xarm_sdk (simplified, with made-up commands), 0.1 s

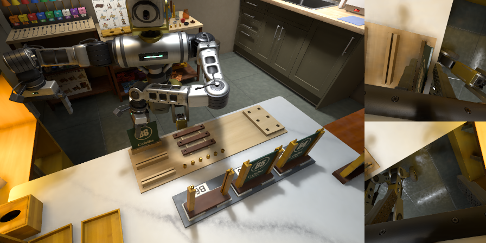R 249 -400 1032, 0 0 -100, 0 -100 0, 110. L 268 -116 885, 9 -22 -97, -96 -26 -3, 30. Base. Camera 854 4 1512, -70 10 -71, 16 99 -1
right.set_servo_cartesian([249.4, -400.5, 1032.5, -180.0, 0.0, 0.0])
right.set_gripper_position(850)
left.set_servo_cartesian([268.3, -115.9, 885.5, -178.5, -13.4, -75.1])
left.set_gripper_position(235)
base.move(0.0, 0.0, 0.0)

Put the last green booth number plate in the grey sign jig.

left.set_servo_cartesian([268.8, -115.6, 883.3, -178.5, -13.4, -75.1])
base.move(-0.1, 0.0, 0.0)
